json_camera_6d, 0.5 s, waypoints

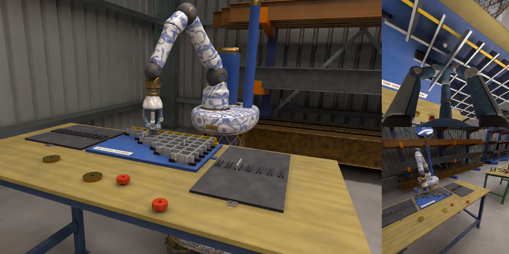R -173 7 1184, -4 97 23, 92 12 -37, 0, tips 0 -10 145, 5 4 144, -5 4 144. Base. Camera 1207, 3 -97 -23
{"arm": {"position": [-0.173, 0.007, 1.184], "rotation": [0.385, -0.201, 0.901, 0.922, 0.124, -0.366], "gripper": 0.000, "thumb": [0.000, -0.010, 0.145], "index": [0.005, 0.004, 0.144], "middle": [-0.005, 0.004, 0.144]}, "base": [0.000, 0.000, 0.000]}

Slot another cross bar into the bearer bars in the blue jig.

{"arm": {"position": [-0.173, 0.027, 1.189], "rotation": [0.384, -0.193, 0.903, 0.922, 0.136, -0.363], "gripper": 0.018, "thumb": [0.000, 0.011, 0.132], "index": [-0.017, -0.010, 0.125], "middle": [0.018, -0.011, 0.124]}, "base": [0.000, 0.000, 0.000]}
